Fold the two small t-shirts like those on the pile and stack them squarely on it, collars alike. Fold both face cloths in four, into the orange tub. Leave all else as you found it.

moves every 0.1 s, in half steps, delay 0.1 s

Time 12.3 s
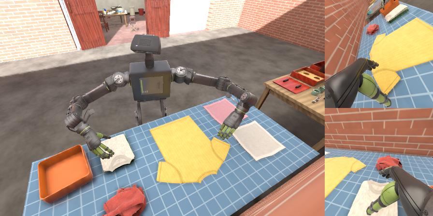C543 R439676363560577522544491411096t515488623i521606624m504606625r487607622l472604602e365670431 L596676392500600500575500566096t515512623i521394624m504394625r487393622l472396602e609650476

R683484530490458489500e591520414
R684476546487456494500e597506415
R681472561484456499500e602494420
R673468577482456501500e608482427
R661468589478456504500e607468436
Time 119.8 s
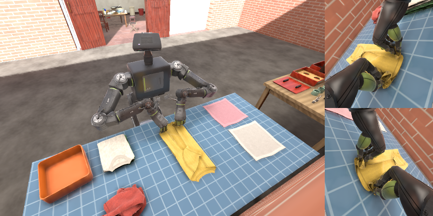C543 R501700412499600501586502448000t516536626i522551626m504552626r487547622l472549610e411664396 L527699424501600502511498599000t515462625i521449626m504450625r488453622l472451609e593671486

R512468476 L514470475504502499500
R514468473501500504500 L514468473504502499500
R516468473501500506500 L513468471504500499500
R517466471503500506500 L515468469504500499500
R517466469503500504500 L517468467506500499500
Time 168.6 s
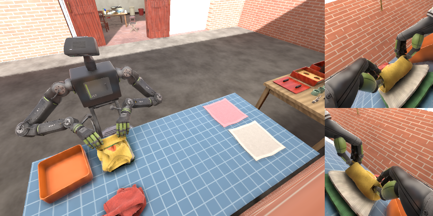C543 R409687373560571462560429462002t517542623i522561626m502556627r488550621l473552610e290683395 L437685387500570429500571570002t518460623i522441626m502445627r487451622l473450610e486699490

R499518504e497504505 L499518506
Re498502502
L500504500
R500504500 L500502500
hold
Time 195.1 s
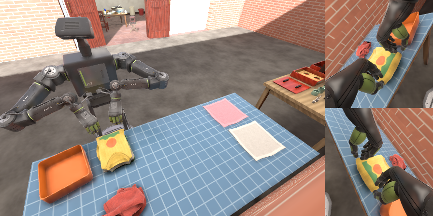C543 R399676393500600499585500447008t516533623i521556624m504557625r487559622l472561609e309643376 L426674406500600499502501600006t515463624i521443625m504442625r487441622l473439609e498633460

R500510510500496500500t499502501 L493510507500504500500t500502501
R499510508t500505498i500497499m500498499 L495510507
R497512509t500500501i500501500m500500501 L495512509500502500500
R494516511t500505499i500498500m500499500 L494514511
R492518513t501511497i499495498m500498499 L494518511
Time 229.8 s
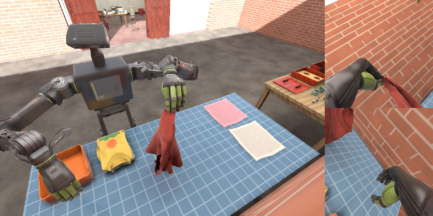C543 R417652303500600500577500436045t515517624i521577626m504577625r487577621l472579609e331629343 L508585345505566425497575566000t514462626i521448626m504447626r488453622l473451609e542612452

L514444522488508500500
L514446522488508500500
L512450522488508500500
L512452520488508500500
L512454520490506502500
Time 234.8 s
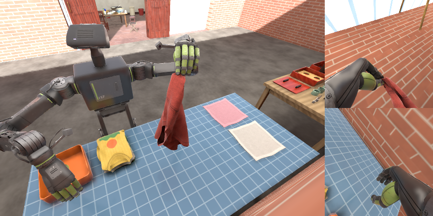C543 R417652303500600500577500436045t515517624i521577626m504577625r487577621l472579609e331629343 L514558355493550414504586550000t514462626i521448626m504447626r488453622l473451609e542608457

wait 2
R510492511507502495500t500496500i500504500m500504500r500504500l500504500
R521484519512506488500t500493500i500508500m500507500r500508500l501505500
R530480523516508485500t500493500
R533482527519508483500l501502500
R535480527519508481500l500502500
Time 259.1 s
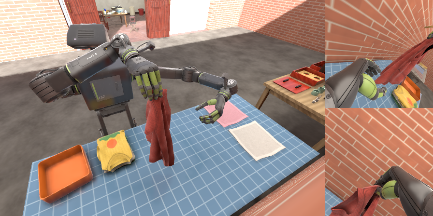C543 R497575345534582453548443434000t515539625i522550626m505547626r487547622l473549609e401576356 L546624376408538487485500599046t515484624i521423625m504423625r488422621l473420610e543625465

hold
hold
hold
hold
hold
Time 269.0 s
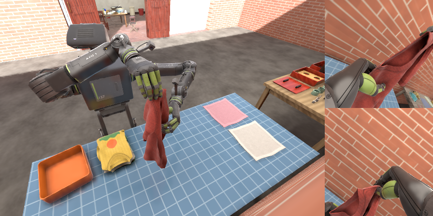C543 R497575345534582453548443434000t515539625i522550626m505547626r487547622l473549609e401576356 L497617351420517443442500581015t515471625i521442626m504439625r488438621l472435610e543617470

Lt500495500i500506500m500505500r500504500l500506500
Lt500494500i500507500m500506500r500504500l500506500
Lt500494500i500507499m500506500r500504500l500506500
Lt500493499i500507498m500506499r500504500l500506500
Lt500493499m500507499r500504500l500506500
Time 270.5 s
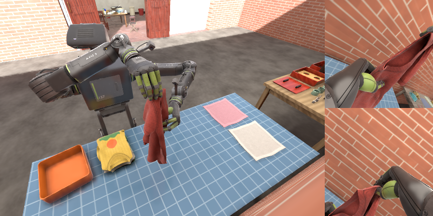C543 R497575345534582453548443434000t515539625i522550626m505547626r487547622l473549609e401576356 L497617351420517443442500581002t515465625i521448626m503448626r488451622l472451609e543617470

hold
hold
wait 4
R487498494500500498500 L502496498501500492500
R476494488502500498500 L509492494501502484500
R467492483503500495500 L511488492503504479500
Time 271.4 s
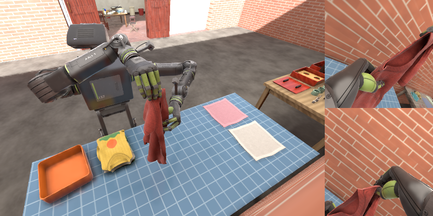C543 R495574344534582454548442434000t515539625i522550626m505547626r487547622l473549609e399576355 L498617350421522443442503582002t515465625i521448626m503448626r488451622l472451609e543616470

R465492484 L511486492502504477500
R464492482502500498500 L511484492502504477500e498478490
R462494480503500495500e465502484 L511482492502504475500e500480488
R460494480503500495500 L511480492502502473500
R460494478503500495500 L511478490502502473500
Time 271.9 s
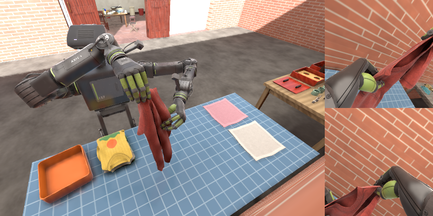C543 R486572338538581456545442432000t515539625i522550626m505547626r487547622l473549609e390577350 L502613348426540447447513584002t515465625i521448626m503448626r488451622l472451609e543611467

R460502476 L506478489501500471500
R459500474501500496500 L506476489501500469500
R457500473503500495500 L502474488499500470500
R457504471503500495500 L502470488499498470500
R458508468 L500470488499498470500
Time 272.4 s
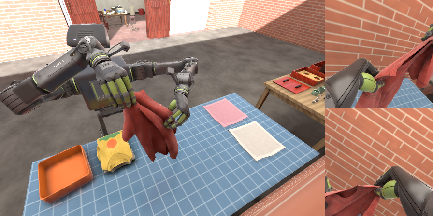C543 R475573331541581458544443431000t515539625i522550626m505547626r487547622l473549609e380581345 L504607344440560447453527584002t516465625i521448626m503449626r488452622l472451609e542606461

R460508468501502496500 L498468488497496470500
R462508468503502495500e457518487 L496468488497496470500
R462508468503500495500e458516489 L496466488497496470500
R462510468501500496500e458520489 L496466487497494470500
R463512470501498496500e460524488 L495468485497494472500
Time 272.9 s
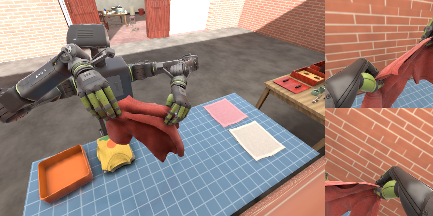C543 R466575322544580460541442429000t515539625i522550626m505547626r487547622l473549609e369587341 L505598340461573444459541581001t516465625i521448626m503449626r488452622l472451609e541599455

R464514469503498495500e462524490 L491468485498494474500
R467514471 L489468486498492474500
R469516473501498496500 L487470484498492476500
R469516475501498496500 L487470484498492476500e484466474
R471518474502498498500 L485472482498492478500e482464475
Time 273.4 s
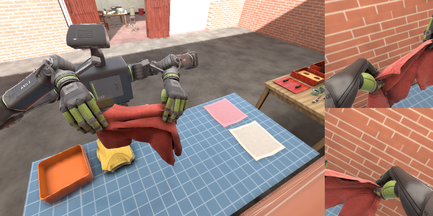C543 R458579314547579462540442429000t515539625i522550626m505547626r487547622l473549609e359594339 L503590335482578441464551578001t516464625i521448626m503449626r488452622l472451609e537591447

R474518478502500498500 L485472484499494480500
R476518480503500495500 L486474486499494482500
R479516481 L488476488497494484500
R486510488 L493486493498496490500
R493502497500500500500
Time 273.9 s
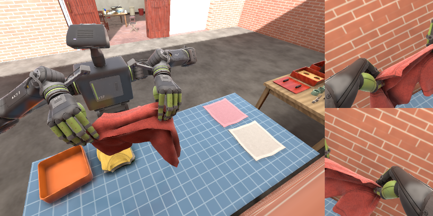C543 R454583309550579464540443428000t515539625i522550626m505547626r487547622l473549609e353598338 L499583331497579439469557576001t516464625i521448626m503449626r488452622l472451609e533584440

R496500501
hold
hold
hold
L503500504
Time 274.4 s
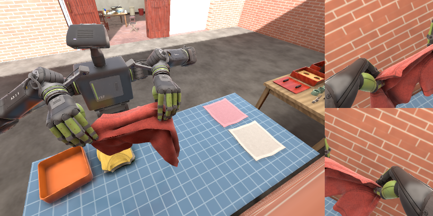C543 R454583309550579464540443428000t515539625i522550626m505547626r487547622l473549609e353598338 L499583331498579439469557576001t516464625i521448626m503449626r488452622l472451609e533584440

hold
hold
hold
hold
hold
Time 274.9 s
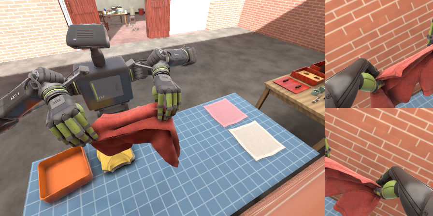C543 R454583309550579464540443428000t515539625i522550626m505547626r487547622l473549609e353598338 L499583331498579439469557576001t516464625i521448626m503449626r488452622l472451609e532584440

hold
hold
hold
hold
hold
R503494508498500502500 L506510509499502508500
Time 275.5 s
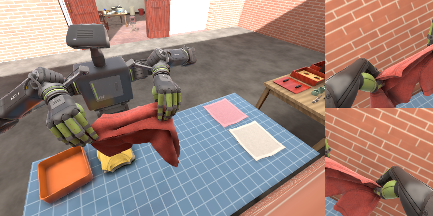C543 R454583309550579464540443428000t515539625i522550626m505547626r487547622l473549609e353598338 L499583331498579439469557576001t516464625i521448626m503449626r488452622l472451609e533584440

R511488514 L511520516498506514500
R517484517499502504500 L515524520499508518500
R519484519497504505500 L513526520501508520500
R520484521 L512528520502508522500
R520484523499502504500 L512530520500508524500
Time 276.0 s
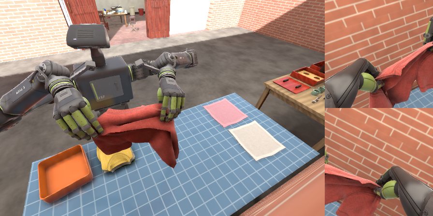C543 R458580313548580462540442429000t515539625i522550626m505547626r487547622l473549609e359594338 L502589335482578440465552578001t516464625i521448626m503449626r488452622l472451609e537591446

R522484525499502504500 L510530521500508524500
R525486526497502505500 L508532521500508526500
R527486528497502505500e530472509 L504532522501508528500
R529488528 L501534520501508528500
R529490528499500504500 L499534518503508530500
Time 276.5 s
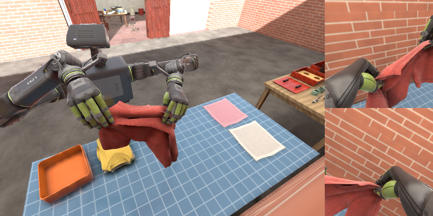C543 R465576319544581460541443429000t515539625i522550626m505547626r487547622l473549609e368588340 L503597339460571442459543581001t516464625i521448626m503449626r488452622l472451609e541600454

R529494528497500505500 L499534518503506530500
R531496529496500503500 L497532517503506530500
R531496529498500502500 L495532517503506530500
R531496527499500504500 L495532517503504532500
R531496527 L493532517503502532500
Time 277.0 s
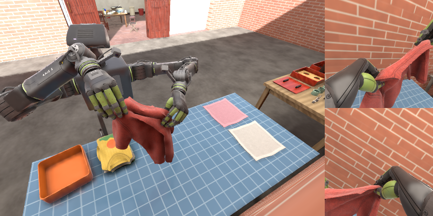C543 R474574326541581459544443430000t515539625i522550626m505547626r487547622l473549609e377584343 L502605344438557446453528584001t516465625i521448626m503449626r488452622l472451609e542607460

R531498527496500503500 L493530517503502530500e502514524
R531498527496500503500 L493528517501500528500
R531500525497500505500e529482517 L488524516501500528500
R528500524497500505500 L486524512501500528500
R526500524496500503500 L486522511500498526500
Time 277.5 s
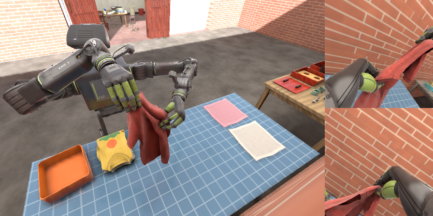C543 R483574333538582457546443432000t515539625i522550626m505547626r487547622l473549609e386580347 L499612348424539447448513584001t515465625i521448626m503449626r488452622l472451609e543611465

R526504522496500503500 L483520509500496524500
R524504520497500505500 L481518507498496523500
R521502519497500505500 L481516507498496523500
R519502517497500505500 L481514507497496521500
R517504515497500505500 L483512505499494516500
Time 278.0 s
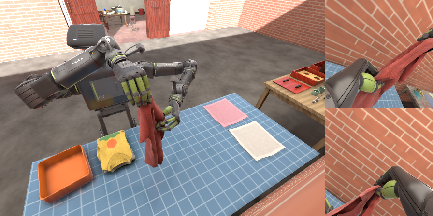C543 R490574338534582454548443434000t515539625i522550626m505547626r487547622l473549609e394578351 L495616349420521444443503582001t515465625i521448626m503449626r488452622l472451609e543615468

R510504511 L488508504500496510500
hold
hold
hold
hold
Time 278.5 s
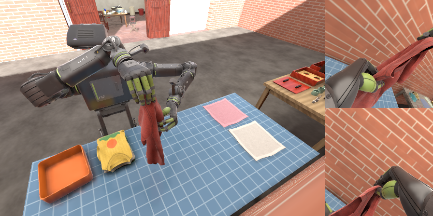C543 R491575339533582453549443434000t515539625i522550626m505547626r487547622l473549609e396578352 L494617349420517442442500581001t515465625i521448626m503449626r488452622l472451609e543618468

hold
R496500501
hold
hold
hold
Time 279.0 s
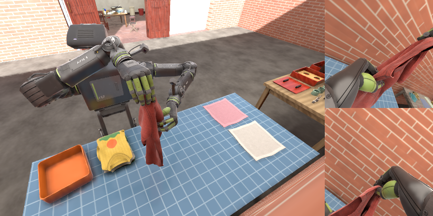C543 R491575339533582453549443434000t515539625i522550626m505547626r487547622l473549609e395578352 L494617349420517442442500581001t515465625i521448626m503449626r488452622l472451609e543618468

Lt504465484
Lt503473488i499513494m502505496r499497500l499496501
Lt501492496i500499498m501493499r499490501l499490501
Lt500507499i500489500m501487500r500486500l499484501
Lt499511500i499486499m500489499r500484499l500484500
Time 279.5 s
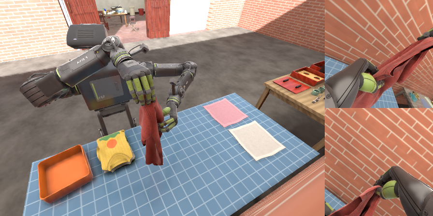C543 R491575339533582453549443434000t515539625i522550626m505547626r487547622l473549609e395578352 L494617349420517442442500581007t515464624i522443626m504441626r487443622l471441610e543618468

Lt499512500i499487499m500490499r501490499l501490499
Lt500506500i499493499m500495499r501494500l501495499
Lt500501500i500499500m500498500
Lr500499500
Ll500499500
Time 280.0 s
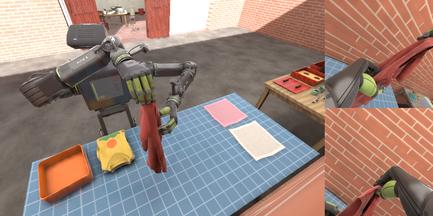C543 R491575339533582453549443434000t515539625i522550626m505547626r487547622l473549609e395578352 L494617349420517442442500581027t515474624i521432625m504432625r488432622l472431609e543618468

Lt500496500r500504500l500504500
Lt501492499i500502500m500501500
Lt501491498i500503499r500504500
Lt500495499m500502500r500503500l500502500
Lt499500500i500501500l500502500
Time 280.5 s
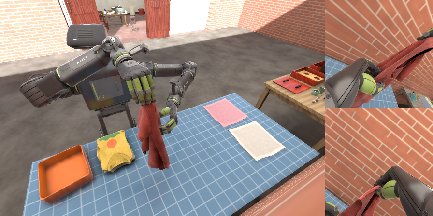C543 R491575339533582453549443434000t515539625i522550626m505547626r487547622l473549609e395578352 L494617349420517442442500581016t516466623i521435624m504434625r488437622l472435609e543618468

Lt500503501i500499501
Lr500501500
Lr500501500l500501500
hold
Lr500501500l500501500
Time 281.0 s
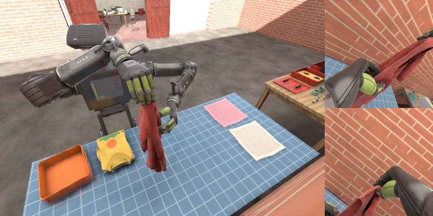C543 R491575339533582453549443434000t515539625i522550626m505547626r487547622l473549609e395578352 L494617349420517442442500581019t516468624i521434625m504435625r488439622l472437609e543618468

hold
hold
Lt500501501
hold
hold
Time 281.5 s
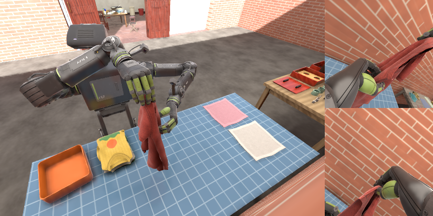C543 R491575339533582453549443434000t515539625i522550626m505547626r487547622l473549609e395578352 L494617349420517442442500581020t515469625i521434625m504435625r488439622l473437609e543618468

Li500501500m500501501r500501500l500501500
Lt500499500
Lm500501500r500502500l500501500
Li500501500m500501500l500502500
Lt500499500m500501500
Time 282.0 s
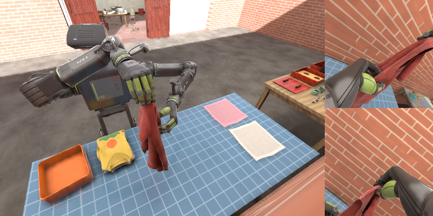C543 R491575339533582453549443434000t515539625i522550626m505547626r487547622l473549609e395578352 L494617349420517442442500581018t515469625i521435625m504436625r488441622l473439609e543618468

Li500501500m500501500
Li500501500r500501500
Lt500499500i500501500m500501500
Li500501500l500501500
Lm500501500
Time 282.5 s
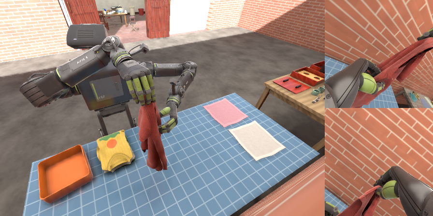C543 R491575339533582453549443434000t515539625i522550626m505547626r487547622l473549609e395578352 L494617349420517442442500581015t516467625i521437625m504437626r488442622l473440609e543618468

Lt499499500i500501500m500501500r500501500
Ll500501500
Li500501500m500501500
Lt500499500i500501500r500501500l500501500
Lm500501500
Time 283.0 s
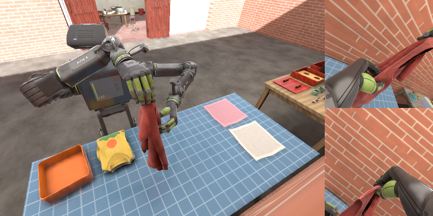C543 R491575339533582453549443434000t515539625i522550626m505547626r487547622l473549609e395578352 L494617349420517442442500581011t515465625i521439626m504439626r488444622l473442609e543618468

Li500501500l500501500
Lt500499500m500501500r500501500
Li500501500
Lm500501500l500501500
Lt500499500i500501500r500501500
Lm500501500
Li500501500l500501500
Lt500499500m500501500r500501500
Li500501500
Lm500501500
Lt500499500i500501500r500501500l500501500
Lm500501500
Li500501500
Lt500499500m500501500r500501500l500501500
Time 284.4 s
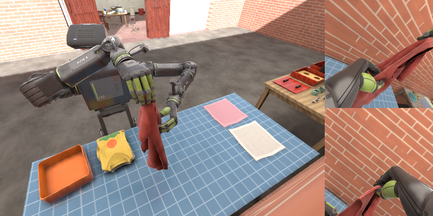C543 R491575339533582453549443434000t515539625i522550626m505547626r487547622l473549609e395578352 L494617349420517442442500581007t515463625i521441626m504442626r488446622l473445609e543618468

Li500501500
Lt500499500
Li500501500m500501500r500501500l500501500
Lt500497499i500502499
Lt501488496i500506498m500504499
Lt502478491i499511496m500506497
